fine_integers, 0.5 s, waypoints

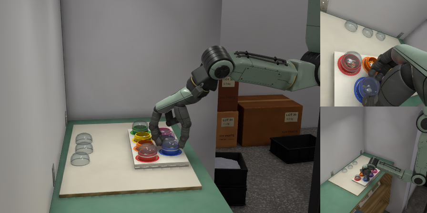R 485 -81 59, 0 0 -100, 64 -77 0, 46, tips 19 23 148, 32 87 150, 8 88 150, -13 51 67. Base. Camera 906 919 464, -35 -90 -27, -93 36 1
48526,-8134,5924,29523,10687,-1,4563,1854,2296,14826,3158,8731,14964,763,8807,14974,-1345,5126,6696,0,0,0

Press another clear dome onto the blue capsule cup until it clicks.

48510,-8126,5895,29526,10685,1,6064,1949,1659,14825,3066,9596,14966,761,9667,14976,-1345,4926,7296,-4,1,-3
